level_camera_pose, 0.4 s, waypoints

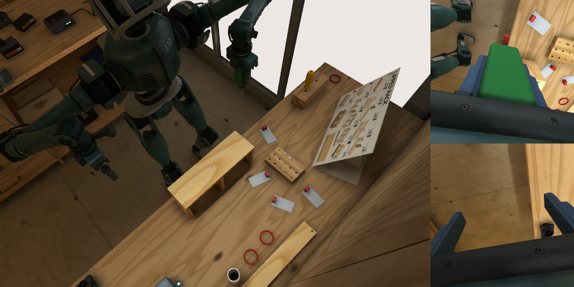R -425 802 384, 0 100 0, 69 0 -73, 110. L 36 818 743, 1 100 0, 69 0 -72, 42. Base. Camera 1147, -7 87 49, 100 8 0
R394701346500600500569500427110 L509705436501600500569500428042 B500500500

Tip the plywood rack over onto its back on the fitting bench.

L509704436501600500569500428032 B462548500
